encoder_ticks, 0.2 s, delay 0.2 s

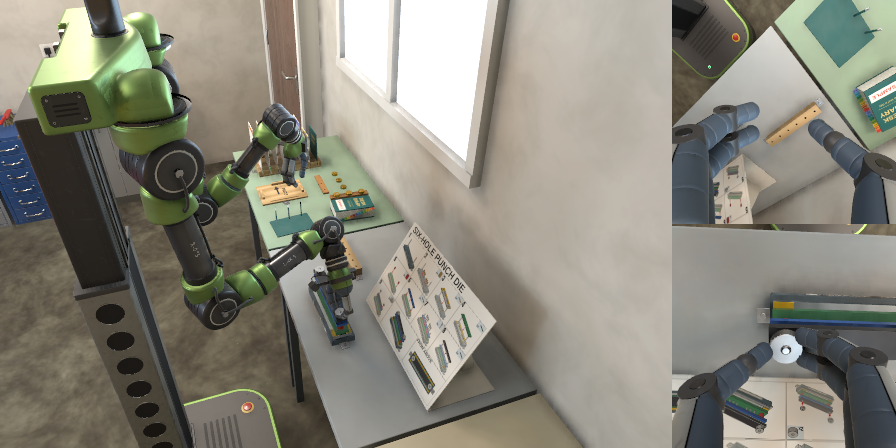R joints -22 0 101 -41 -108 -86, 443 -146 930, 0 0 -100, -13 99 0, 19, tips 0 -19 145, 12 18 146, -12 18 146. L joints 1 2 135 -27 -103 -151, 445 278 1122, -1 0 -100, 72 70 0, 44, tips 0 31 145, 12 -30 147, -12 -30 146. Torso joints 758. Base. Camera 131 -1116 1935, 25 78 -57, 95 -32 -2
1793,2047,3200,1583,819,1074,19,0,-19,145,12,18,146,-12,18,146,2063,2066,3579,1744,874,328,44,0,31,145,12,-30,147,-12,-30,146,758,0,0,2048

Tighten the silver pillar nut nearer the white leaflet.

1795,2050,3199,1583,805,1086,7,0,-20,145,12,19,146,-12,19,146,2063,2066,3578,1743,874,328,44,0,32,145,12,-30,147,-12,-29,146,758,0,0,2048
